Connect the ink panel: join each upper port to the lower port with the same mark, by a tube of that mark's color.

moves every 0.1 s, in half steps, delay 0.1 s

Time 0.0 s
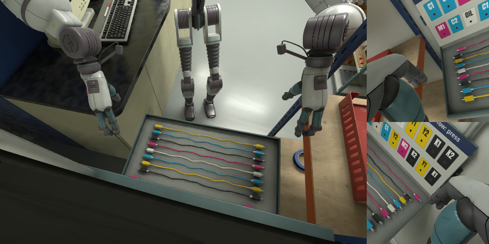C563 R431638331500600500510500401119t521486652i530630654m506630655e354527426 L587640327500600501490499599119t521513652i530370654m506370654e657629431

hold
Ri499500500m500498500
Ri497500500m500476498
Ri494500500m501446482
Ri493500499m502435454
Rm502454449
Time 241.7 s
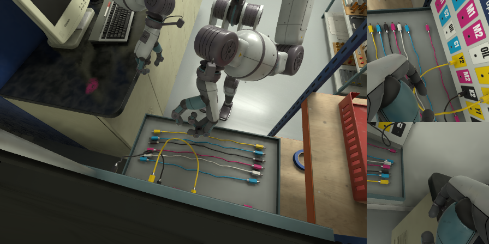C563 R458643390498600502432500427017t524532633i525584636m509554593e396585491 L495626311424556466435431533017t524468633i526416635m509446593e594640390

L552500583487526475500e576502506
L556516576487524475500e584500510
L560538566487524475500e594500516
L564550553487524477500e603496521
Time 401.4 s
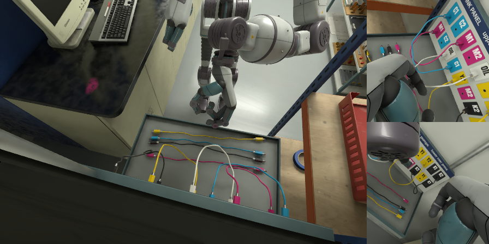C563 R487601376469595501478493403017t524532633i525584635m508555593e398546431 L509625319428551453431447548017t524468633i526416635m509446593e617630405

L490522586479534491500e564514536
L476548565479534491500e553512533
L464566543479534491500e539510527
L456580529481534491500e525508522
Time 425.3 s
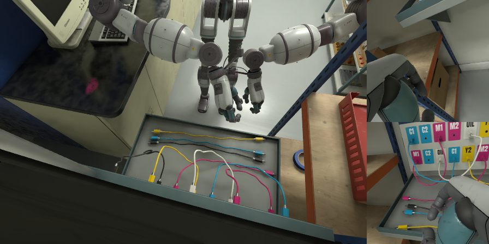C563 R549658337562575479470499405006t524539633i526577635m508555593e423604428 L576709379500600500464500593016t524468633i525416635m509446593e673617426

R560570448491502467500 L501502502500500500500
R546558440493502475500e571568509
R523538427494502485500e559534488
R506522415496502493500e548506470
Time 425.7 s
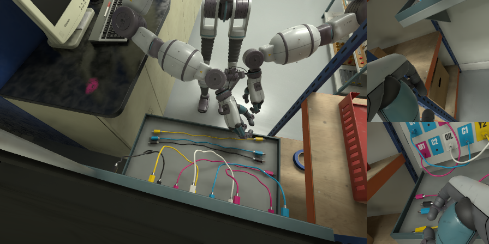C563 R562671326577559476469501405006t524539633i526577635m508555593e437620430 L576709379500600500464500593016t524468633i525416635m509446593e673617426

R493514408e541490460 L500500500
R489508408e541480453
R491508436
R496500470 L500500500
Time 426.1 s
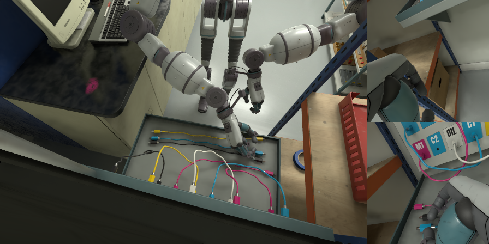C563 R563675308579556474469500405006t524539633i526577635m508555593e446619422 L576709379500600500464500593016t524468633i525416635m509446593e673617426

R499502496500500500500
hold
hold
R497504468
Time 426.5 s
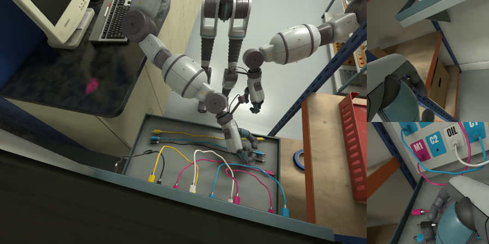C563 R562675304579556474469500405006t524539633i526577635m508555593e448618420 L576709379500600500464500593016t524468633i525416635m509446593e673617426

R495506437
R495504437
R495506460
R495504483
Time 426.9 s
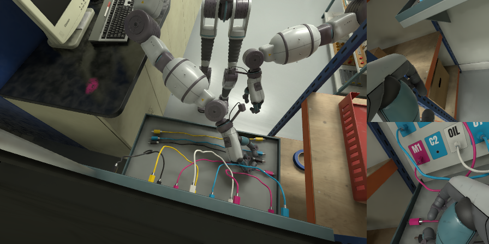C563 R562676295579555475469500405006t524539633i526577635m508555593e453615415 L576709379500600500464500593016t524468633i525416635m509446593e673616426

R498498494
hold
hold
hold
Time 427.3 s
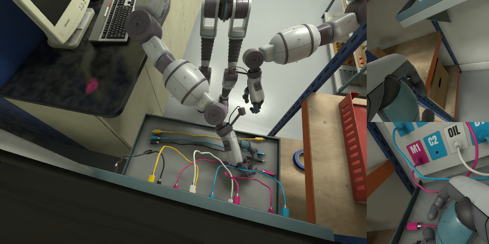C563 R561676292579556474469500405006t524539633i526577635m508555593e455615414 L576709379500600500464500593016t524468633i525416635m509446593e673617426

R500500500
R500498500501498502500
R500498500502494501500
R499496498505488505500
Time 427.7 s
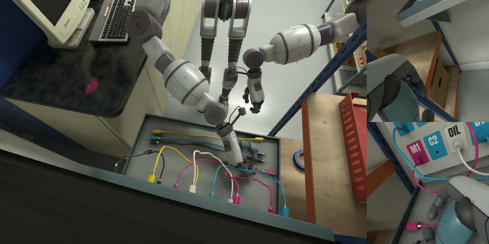C563 R561676292579556475469500405006t524539633i526577635m508555593e455614414 L576709379500600500464500593016t524468633i525416635m509446593e673617426

R499498496508480508500
R500494494511474509500
R498496494513472509500
R496494493513472511500
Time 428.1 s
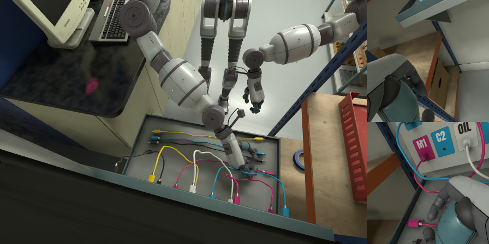C563 R562676293579560487481504402006t524539633i526577635m508555593e454599404 L576709379500600500464500593016t524468633i525416635m509446593e673617426

R493494491513472511500
R493490489514472513500
R493490489514472513500e595394447
R495488491512472513500e588430465
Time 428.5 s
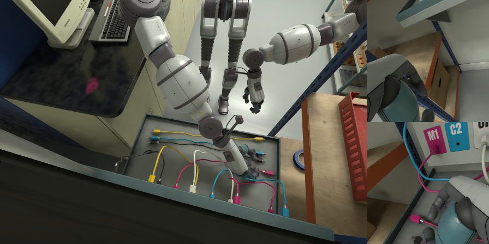C563 R561676292576565507500512401006t524539633i526577635m508555593e466573389 L576709379500600500464500593016t524468633i525416635m509446593e673617426

R496494495510478512500i499501501e567462479
R499494496507484509500
R500498500
hold
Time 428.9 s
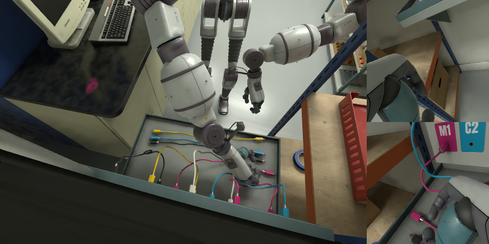C563 R560675292569569523514519403007t524539633i526578636m508555593e479564384 L576709379500600500464500593016t524468633i525416635m509446593e673617426

hold
Ri500499499
hold
R507506494498498509500e514502498
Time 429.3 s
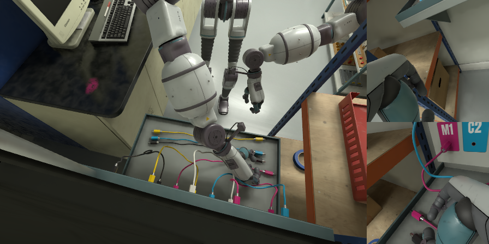C563 R560675292568569524515519403007t524539633i526577636m508555593e480564384 L576709379500600500464500593016t524468633i525416635m509446593e673617426

R513514488495498518500e532500497
R520524484492498523500e548500495
R522532483490498525500e553506496
R516534489493498519500e539518500
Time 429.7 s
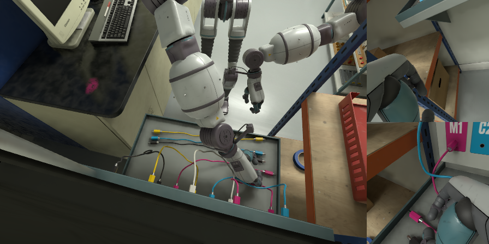C563 R563678289559578522514517402006t524539633i526577635m508555593e486564384 L576709379500600500464500593016t524468633i525416635m509446593e673616426

R507524494e518520503
R497512497e505514503
Rm500499500e502508501
hold
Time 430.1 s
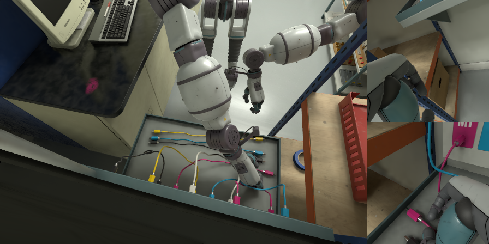C563 R564683288554581520513515402006t524539633i526577635m508555593e491567384 L576709379500600500464500593016t524468633i525416635m509446593e673617426

Ri500501501
Rt500501500i500500501
R502506501t500504500i500497501
R502508501t500505500i500496501
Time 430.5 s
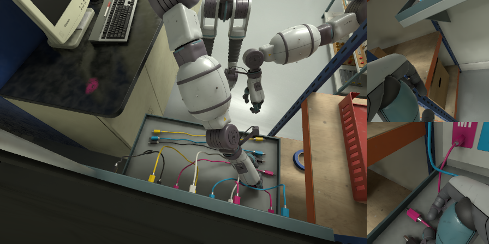C563 R563683288554582520513515402005t524540633i527576635m509554593e491567384 L576709379500600500464500593016t524468633i525416635m509446593e673617426

Ri500496500m500501500e499508502
Rt500503500i500496500
Rt500503500i500496501
Rt500503500
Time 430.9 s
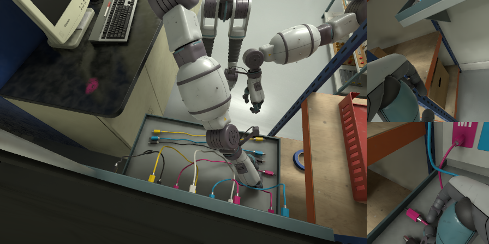C563 R564683288554582519513515402000t524545633i527571634m509555593e491568384 L576709379500600500464500593016t524468633i525416635m509446593e673617426

Rt500504500i500496501
Rt500504500i500496500
Rt500504500i500496500
Rt500504500i500496500
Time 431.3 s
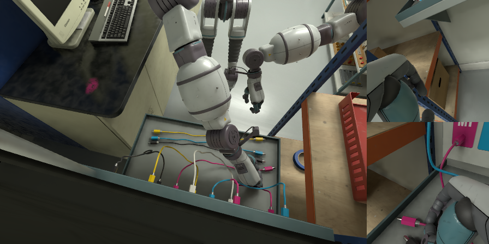C563 R564683288554582520513515402000t524548634i528567635m509555593e491568384 L576709379500600500464500593016t524468633i525416635m509446593e673617426

Rt501502499i501498499
Rt502513493i503488493m500500497
Rt504523486i505479486m500499496
Rt503527482i502476482
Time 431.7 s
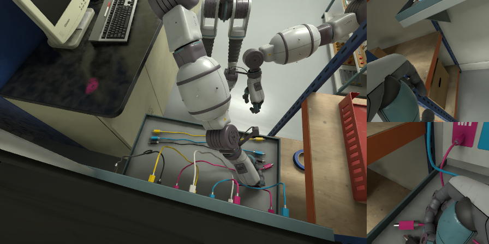C563 R564683288554582520513515402000t527549634i533565636m508555591e491568384 L576709379500600500464500593016t524468633i525416635m509446593e673617426

Rm500500496
Ri504475481m500500496
Rm500500496
R499498502m500500496
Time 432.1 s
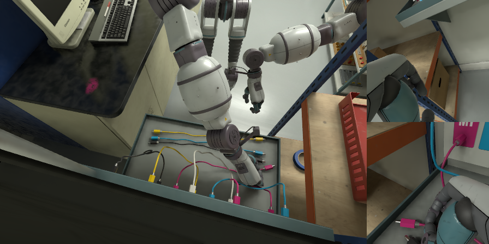C563 R564683288554582520513515402000t524549634i528566636m509554586e491568384 L576709379500600500464500593016t524468633i525416635m509446593e673617426

R499486502m500500496
R500472500m500500496e484476496
R500462500t504523485i504478484m500500496e482470497
R498472501t503519488i503482488m500500496e487478497
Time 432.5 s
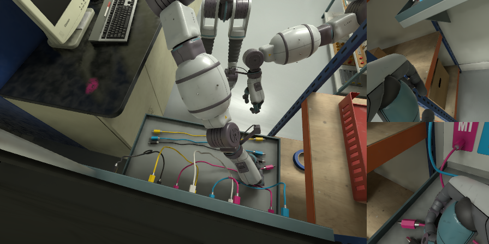C563 R564679288554582520513515402000t524549634i528566636m509554581e489565384 L576709379500600500464500593016t524468633i525416635m509446593e673617426

R500488500t503516491i503485491m500501497e494492500
Rt502513492i502487492m500502498e500502500
Rm500502500
hold
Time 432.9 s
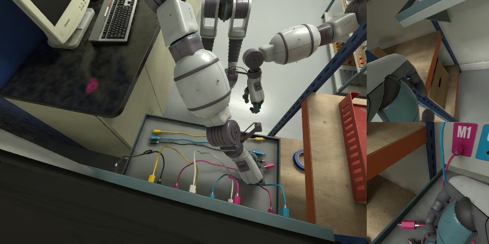C563 R564677288554582520513515402000t524549634i528566636m509556577e487562383 L576709379500600500464500593016t524468633i525416635m509446593e673617426

Rm500500501
hold
hold
R500500500
hold
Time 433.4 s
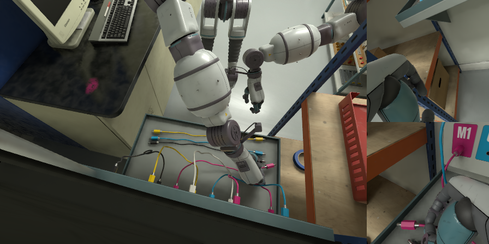C563 R564677288554582520513515402000t524549634i528566636m509556578e487562383 L576709379500600500464500593016t524468633i525416635m509446593e673617426

R500500506500504500500
R498498517500508500500
R496494532499516498500
R492492552499526498500
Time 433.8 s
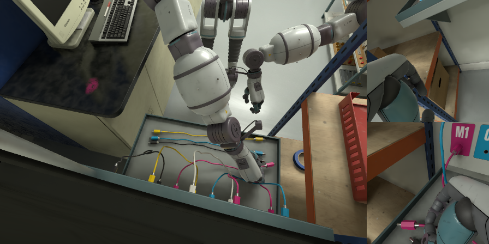C563 R564676290555581518509515402000t524549634i528566636m509556578e486560383 L576709379500600500464500593016t524468633i525416635m509446593e673617426

R487490566499534496500
R487486572499536496500e440456506
R483478565499538498500t503516490i503485490e427474512
R477464552499538498500t503519489i503482488e421486516
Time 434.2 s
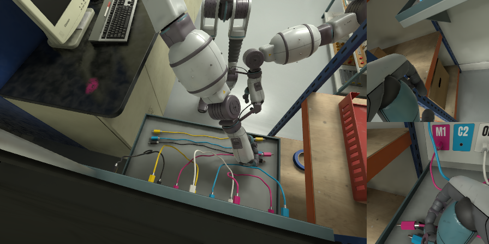C563 R561674303560580503485514402000t524549634i528566636m509556578e476549383 L576709379500600500464500593016t524468633i525416635m509446593e673617426

R470446535499538496500t503521487i504480486e418490520
R467432522499538496500t504524485i505478484e420494524
R464424514499538496500t505526483i505476482e422502526
R464424512499538496500t505527482i506475481e424514527
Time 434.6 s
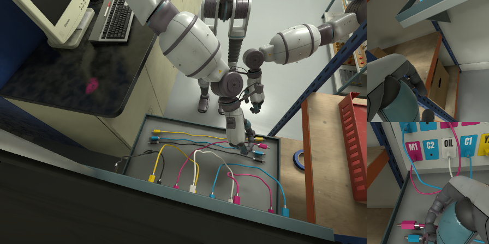C563 R555661309559579485459514410000t524549634i528566636m509556578e459546387 L576709379500600500464500593016t524468633i525416635m509446593e673616426

R464426512499538496500e431524529
R463422510497538497500e440530529
R465420510497540497500e450534528
R466426512499540496500t505527481e459544524
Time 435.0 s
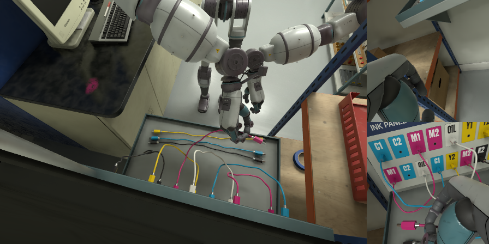C563 R547645312554578468436514424000t524549634i528566636m509556578e444550393 L576709379500600500464500593016t524468633i525416635m509446593e673616426

R467424507497540497500e468546521
R464426506497540497500e478548518
R474446503498530499500e489538513
R487476499499514498500
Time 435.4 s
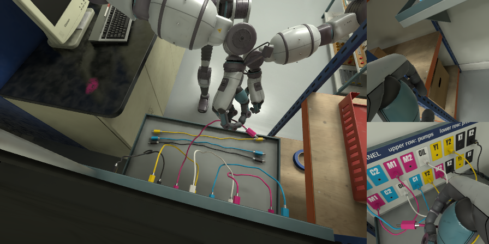C563 R539629313545576453418515445000t524549634i528566636m509556578e436558398 L576709379500600500464500593016t524468633i525416635m509446593e673617426

hold
hold
Rt504523485i505478484
Rt504520488i504481487m500501498
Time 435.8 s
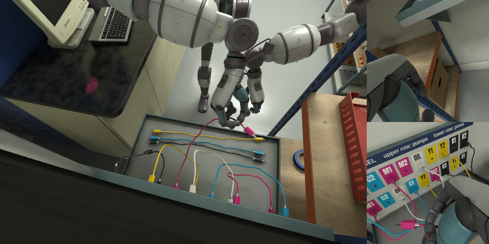C563 R538628313544576452416515447000t524549634i528566636m509556578e436561399 L576709379500600500464500593016t524468633i525416635m509446593e673616426

Rt503516490i503484490
R501500498t502514492i502487492
Ri502487492m500499501
Rt501514492
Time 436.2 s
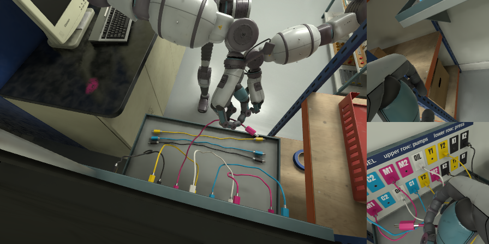C563 R538628313544576452416515447000t526549634i531566636m509557576e436561399 L576709379500600500464500593016t524468633i525416635m509446593e673616426

hold
Rm500500501
hold
hold
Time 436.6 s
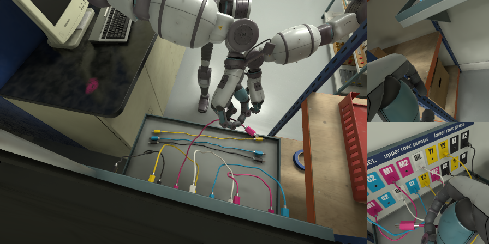C563 R538628313544576452416515447000t524549634i529566637m509556578e436561399 L576709379500600500464500593016t524468633i525416635m509446593e673616426

R488486493498516501500e508518498
R477474486498532499500e516540498
R473484470498538499500t502515491i502485490e529564498
R474498457498540499500t502518489i502483488e541578497
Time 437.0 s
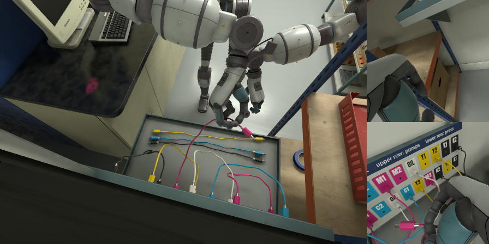C563 R535624311537575446410515459000t524549634i529566637m509556578e437564398 L576709379500600500464500593016t524468633i525416635m509446593e673617426

R474510449498542499500t503520487i503481486e552574494
R475514447497542497500t504523485i504479484
R474510445497540497500t504525483i504477482
R475510447498540499500t505527481i505475480
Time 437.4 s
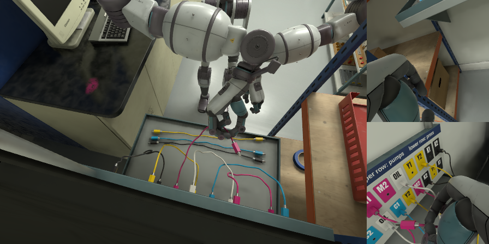C563 R529626300522574437402517486000t524549634i528566636m509556578e447578397 L576709379500600500464500593016t524468633i525416635m509446593e673617426

R475510447498540499500
R477512446498540499500e568504477
R477512446498536499500e566500478
R479510448498532499500e567498479
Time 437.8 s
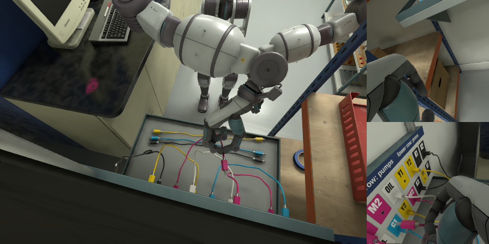C563 R523628288505573432403519513000t524549634i528566636m509556578e460580393 L576709379500600500464500593016t524468633i525416635m509446593e673617426

R484512450498526499500
R490510455498518501500
R493508467498512501500
R494504479
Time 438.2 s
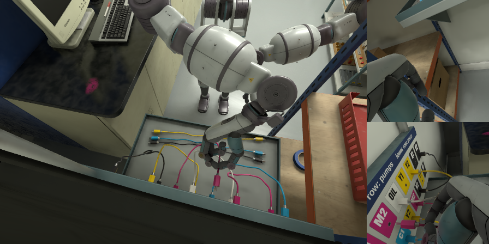C563 R520631278494573432406520529000t524549634i528566636m509556578e473580390 L576709379500600500464500593016t524468633i525416635m509446593e673617426

hold
R497500497t505524484i505477483
Rt504520487i504480486m500501498
R500502500500502500500t503517490i503484489m500501497
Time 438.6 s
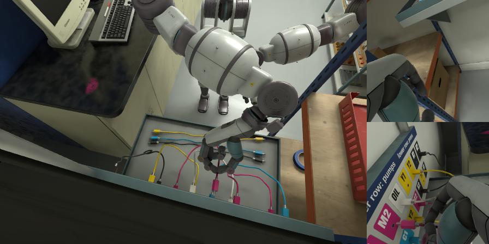C563 R519631276493572431407520530000t524549634i528566636m509556578e476580389 L576709379500600500464500593016t524468633i525416635m509446593e673617426

Rt503514492i503487492m500500499
R502500499t502514492
Rm500499502
hold
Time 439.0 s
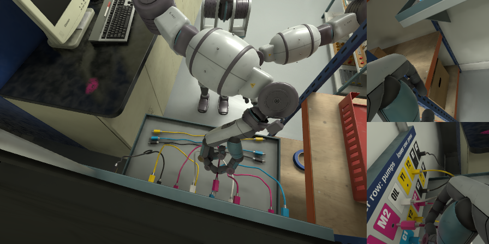C563 R519631276493572431407520531000t523549634i527566637m509556577e476580389 L576709379500600500464500593016t524468633i525416635m509446593e673617426

hold
hold
R502500491510502497500
R502498483517502495500
R502498483513502496500t503515491i503485490m500500501
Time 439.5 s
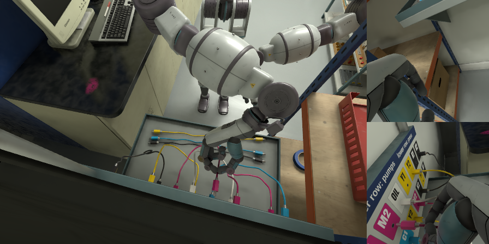C563 R519631276493574433407520532000t523549634i527566637m509556578e478580389 L576709379500600500464500593016t524468633i525416635m509446593e673617426

R497502490
R496504495
R495502495t502514492i502487491
R495504495
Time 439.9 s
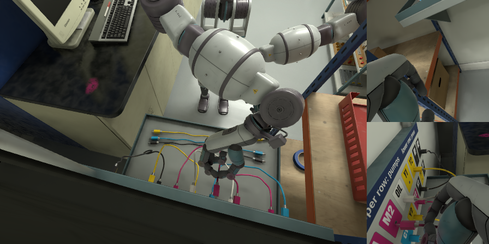C563 R519632273493578438408519534000t524549634i529566637m509556579e482578387 L576709379500600500464500593016t524468633i525416635m509446593e673617426

R496506495
R498504494
R501500496
R499498498
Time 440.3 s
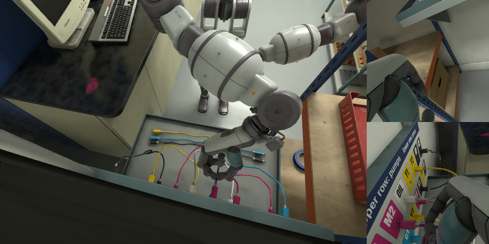C563 R519632272494578438408520534000t524549634i528566637m509556579e483578387 L576709379500600500464500593016t524468633i525416635m509446593e673617426

hold
hold
hold
R499500498
